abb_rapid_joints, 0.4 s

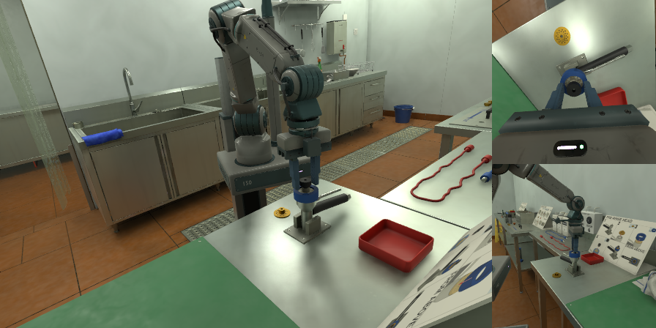R joints 30 26 37 103 -18 57 -168, 546 -9 915, 0 0 -100, -5 100 0, 39. Torso joints 418. Base. Camera 1093 -266 1205, -91 20 -36, 26 96 -11
MoveAbsJ [29.9,26.1,37.3,102.8,-18.5,57.4,-168.0], vmax, fine, tool0;
g_MoveTo 38.7;
Set_torso [418.4];
Set_base [0.0,0.0,0.0];

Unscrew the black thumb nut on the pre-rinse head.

MoveAbsJ [23.5,24.3,28.5,102.7,-13.5,56.5,-132.9], vmax, fine, tool0;
Set_base [0.2,0.0,0.0];
